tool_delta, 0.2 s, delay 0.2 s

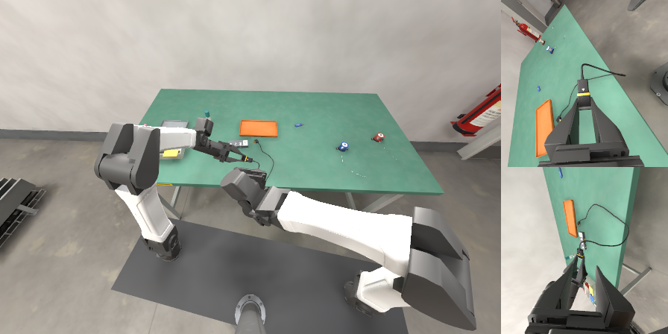R 25 499 309, -13 53 84, -20 81 -55, 40. L -34 552 431, 78 62 12, -30 53 -80, 21. Camera 1495, 0 82 57, 100 0 0

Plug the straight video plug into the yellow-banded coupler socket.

R523503499485501515500 L470500540476490482490
